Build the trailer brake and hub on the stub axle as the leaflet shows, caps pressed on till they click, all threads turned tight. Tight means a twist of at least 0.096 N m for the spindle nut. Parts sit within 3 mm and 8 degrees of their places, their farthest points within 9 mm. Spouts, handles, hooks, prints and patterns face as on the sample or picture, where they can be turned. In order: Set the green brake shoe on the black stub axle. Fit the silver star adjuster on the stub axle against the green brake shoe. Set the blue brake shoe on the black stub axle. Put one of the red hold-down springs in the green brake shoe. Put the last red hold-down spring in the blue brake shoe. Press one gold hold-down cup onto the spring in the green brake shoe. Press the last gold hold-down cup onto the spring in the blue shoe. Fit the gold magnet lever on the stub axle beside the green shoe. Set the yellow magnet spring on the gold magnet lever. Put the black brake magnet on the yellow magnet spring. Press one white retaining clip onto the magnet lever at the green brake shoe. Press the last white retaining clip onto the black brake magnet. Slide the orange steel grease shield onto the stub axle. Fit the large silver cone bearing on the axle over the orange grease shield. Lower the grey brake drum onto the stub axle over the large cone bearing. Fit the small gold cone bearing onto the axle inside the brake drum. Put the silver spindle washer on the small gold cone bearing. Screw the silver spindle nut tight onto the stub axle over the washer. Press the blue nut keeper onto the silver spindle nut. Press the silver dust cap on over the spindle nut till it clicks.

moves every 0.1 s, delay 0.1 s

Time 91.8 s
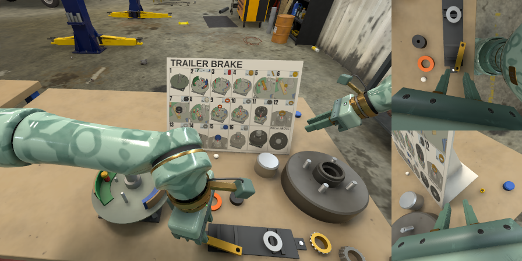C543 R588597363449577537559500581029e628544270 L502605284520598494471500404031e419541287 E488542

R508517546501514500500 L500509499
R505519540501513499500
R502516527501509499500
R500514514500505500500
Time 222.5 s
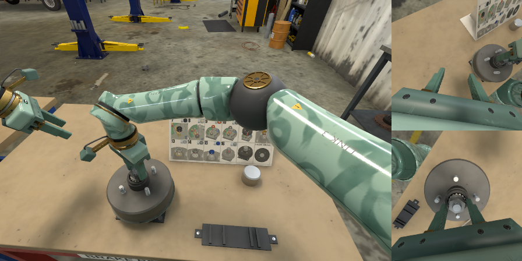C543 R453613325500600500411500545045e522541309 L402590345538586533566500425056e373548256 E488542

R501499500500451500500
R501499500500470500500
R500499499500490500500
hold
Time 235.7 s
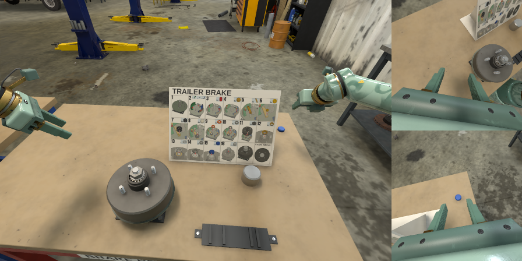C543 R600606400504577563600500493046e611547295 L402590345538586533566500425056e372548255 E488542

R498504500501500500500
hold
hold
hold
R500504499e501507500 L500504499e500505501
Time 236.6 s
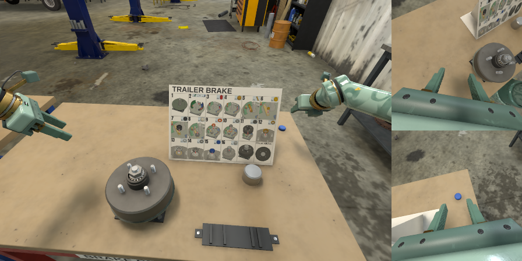C543 R600609399504577564600500493046e612551294 L402591344538586533566500425056e372549255 E488542

R500523500e503527500 L500523500e496524501
R500521500e503526500 L500521500e496524500
R499520499e504525500 L500520499e496523500
R499519499e504524499 L500519499e496522500
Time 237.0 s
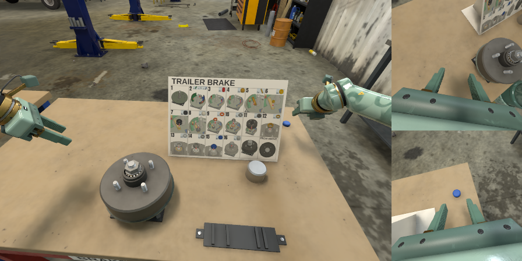C543 R601610395504577563600500493046e614554291 L403592341538587533566500425056e371550252 E488542

R500518500e504523500 L500517500e496521501
R500519500e504524500 L500519500e495522501
R500520500e504526499 L500521499e495524500
R500519499e504526499 L500519499e495524500
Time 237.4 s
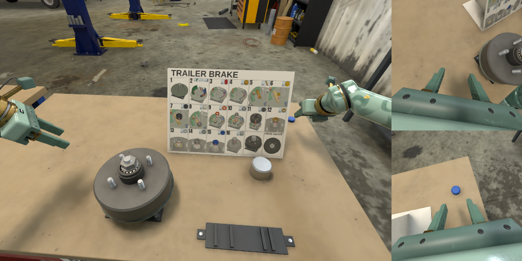C543 R601610391504577563600500493046e616557286 L404592337538587532566500425056e370552248 E488542

R500513499501500500500e505523499 L500514499e495522500
R500506499e504517498 L500507499501500500500e496515500
Re501509499 L501501499
hold
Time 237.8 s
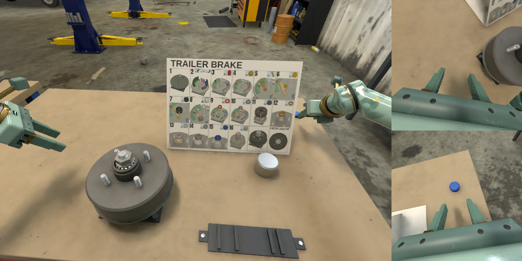C543 R602607387505577564600500493046e619556282 L405589333538586533566500425056e369551245 E488542

hold
R500501500
hold
R500500502 L500500499
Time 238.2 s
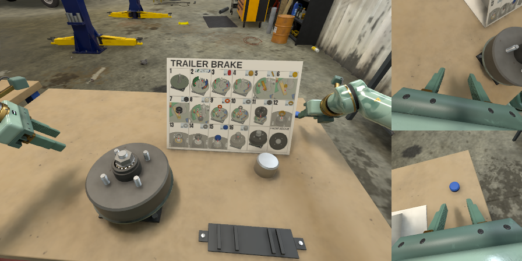C543 R602607388505577564600500493046e619557282 L405589333538586533566500425056e369551245 E488542

R501501508
R501502516
R501503525
R501503528501499500500
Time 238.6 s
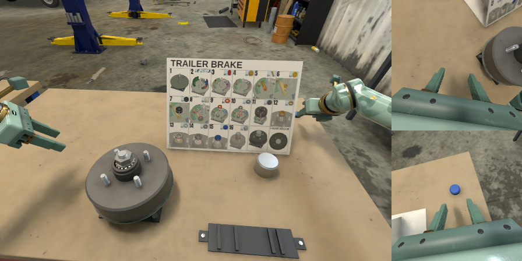C543 R603608392504577564600500493046e616558286 L405589333538586533566500425056e369551245 E488542

R501503523
R501501514
R500500506
hold
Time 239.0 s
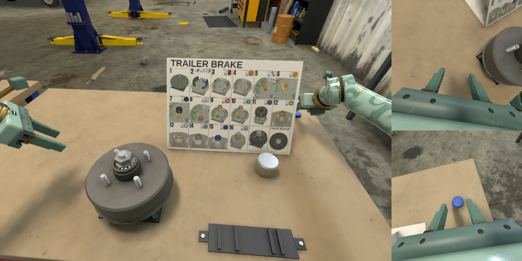C543 R603609402504576564600500494046e607560294 L405589333538586533566500425056e369551245 E488542

hold
R501500499
hold
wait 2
R501503503
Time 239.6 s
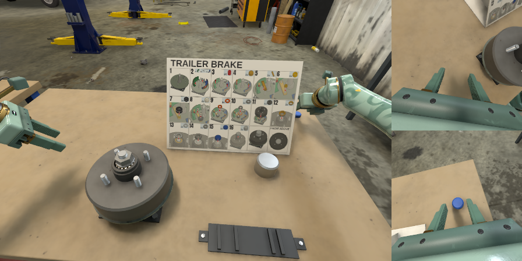C543 R603609402504576565600500494046e607560294 L405589333538586533566500425056e369551245 E488542

R501507507
R501511509
R501514508
R501513504
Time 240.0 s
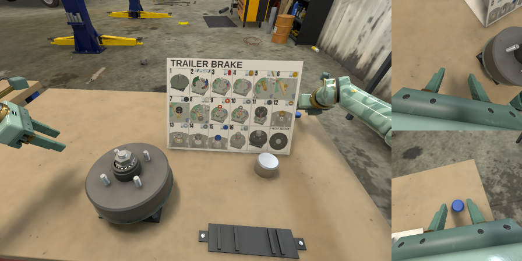C543 R603612405504576564600500494046e603562297 L405589333538586533566500425056e369551245 E488542

R501510501
R501505500
hold
hold
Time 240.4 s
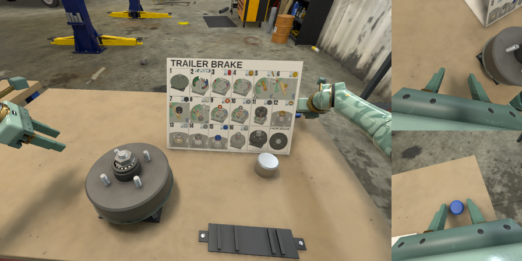C543 R604617406504576564600500494046e599563299 L405589333538586533566500425056e369551245 E488542

R500499499499500500474
hold
hold
hold
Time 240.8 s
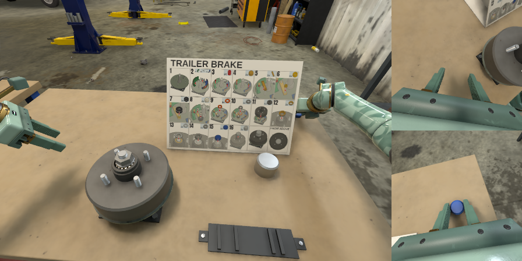C543 R604617406504577564600500494032e599563299 L405589333538586533566500425056e369551245 E488542

R500499500
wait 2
R500492499
R499483497500499500500
R497476485500495500500
R494473471500489500500
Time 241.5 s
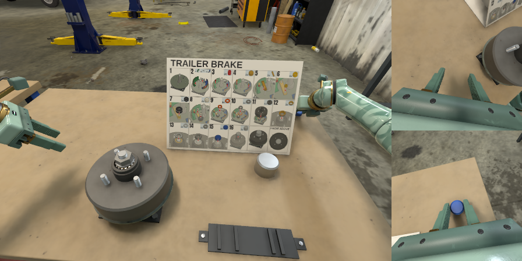C543 R603612405503577564600500495032e605561295 L405589333538586533566500425056e369551245 E488542

R492473460500485501500
R489474455499482501500
R487475453499481501500
R486475453499482501500
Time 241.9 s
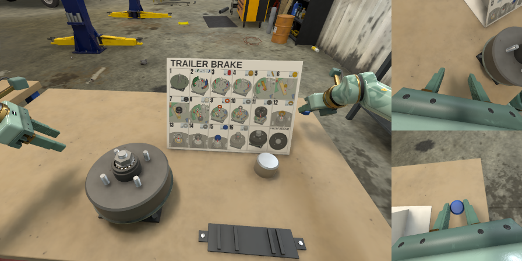C543 R599600388489576564598499518032e622554279 L405589333538586533566500425056e369551245 E488542

R481475454499483501500
R476477456499484501500
R469480459499486501500
R463482463499489501500
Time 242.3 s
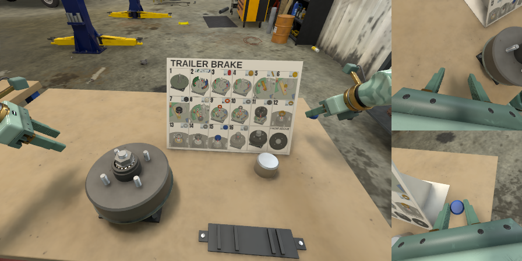C543 R592591370476577560592499539032e628547268 L405589333538586533566500425056e369551245 E488542

R458485468499492500500
R455488473499494500500
R452491477
R450493480500498501500
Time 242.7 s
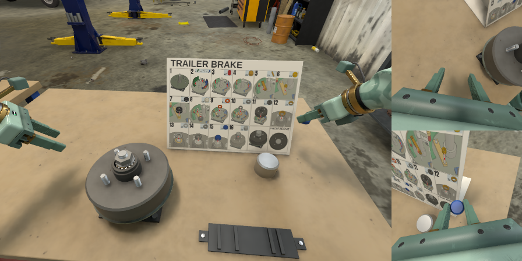C543 R572584354468577555586499551032e630544264 L405589333538586533566500425056e369551245 E488542

R450493482
R450493482500499500500
R450493482e485510528
R450493482500499500500e482509531
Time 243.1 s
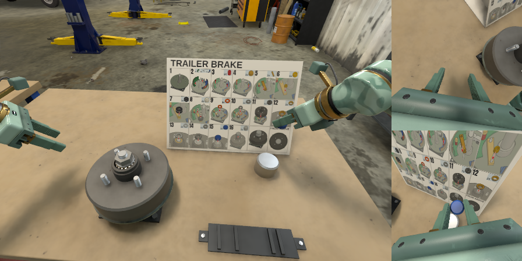C543 R550581346467577555586500552032e625549275 L405589333538586533566500425056e369551245 E488542

R450493481
R451494481500498500500
R451493482500497500500
R450493481500497501500
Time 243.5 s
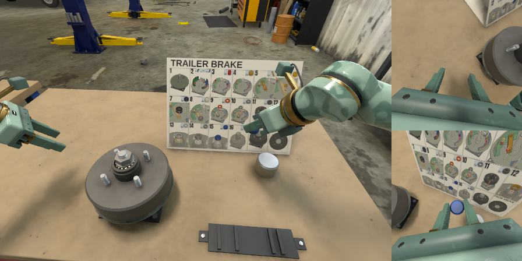C543 R531578338466577554585500553032e617552286 L405589333538586533566500425056e369551245 E488542

R450494481500496501500
R450494481500494500500
R450493481500493500500
R450494480500492500500
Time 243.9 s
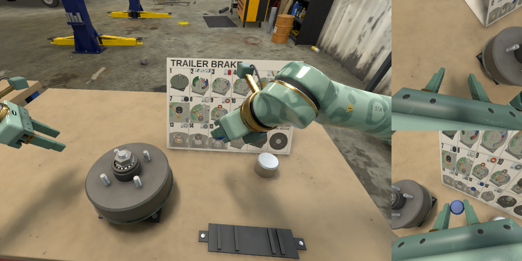C543 R508576330463577552581500559032e599553301 L405589333538586533566500425056e369551245 E488542

R450494480500490500500e456488521
R450494480499490500500e456483517
R450494480499489501500e456489513
R450494480500489501500e457489510
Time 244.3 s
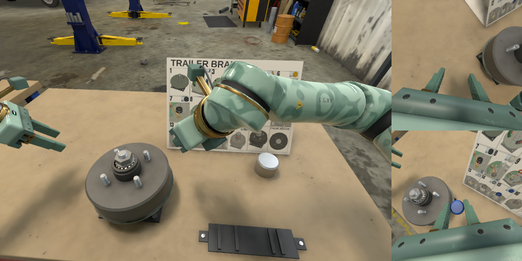C543 R486573321457578546573500569032e579549311 L405589333538586533566500425056e369551245 E488542

R453496482500489501500e460488507
R458496483500489501500
R469496487500491501500
R480497492500494500500
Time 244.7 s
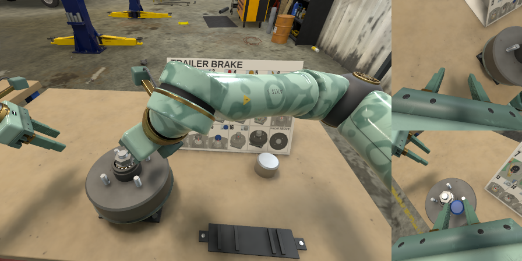C543 R464571312449577537559500581032e558544315 L405589333538586533566500425056e369551245 E488542

R490499496
R497500498500499501500
hold
R501499500
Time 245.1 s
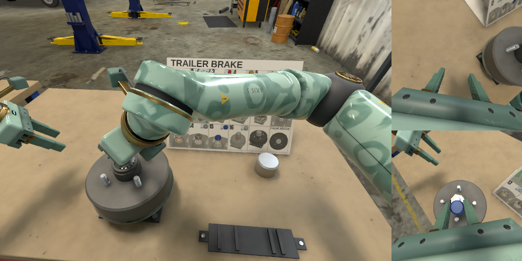C543 R459571310447577535556500583032e556544315 L405589333538586533566500425056e369551245 E488542

R501499500
hold
hold
R497500502
R493501505
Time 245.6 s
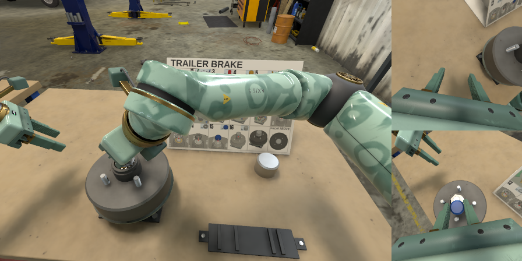C543 R459571311447577535555500583032e555544315 L405589333538586533566500425056e369551245 E488542

R490502507
R489503507
R492506505
R497509501
